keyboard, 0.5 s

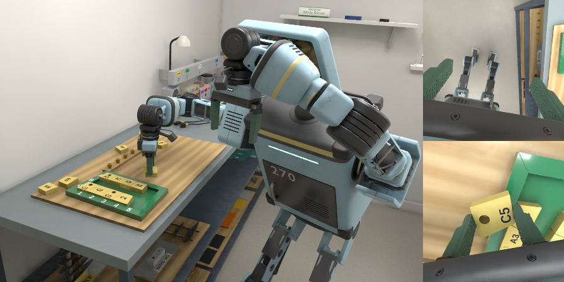R -193 586 1166, 0 100 0, 7 0 -100, 53. L 70 288 797, 0 100 -1, -74 0 68, 110. Base. Camera 1513, 2 37 93, 100 -6 0

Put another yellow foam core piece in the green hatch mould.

R> a17 f5 s127 e23 l1 x1
